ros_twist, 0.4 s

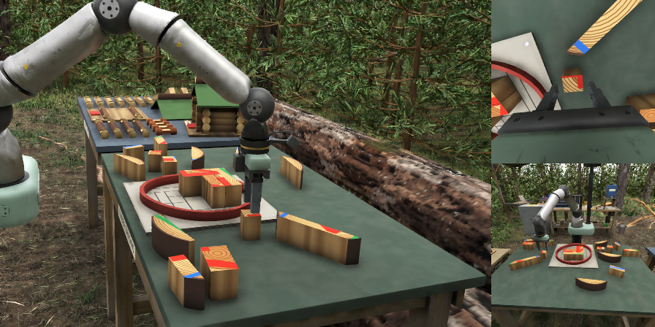R 594 -263 86, -1 0 -100, -15 -99 0, 59. Base. Camera 170 -1289 497, 35 89 -28, 93 -36 4

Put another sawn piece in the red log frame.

twist: {linear: {x: 0.000, y: 0.001, z: -0.061}, angular: {x: 0.00, y: 0.00, z: 0.00}}
gripper: {position: 0.059}
cmd_vel: {linear: {x: 0.000, y: 0.000}, angular: {z: 0.000}}
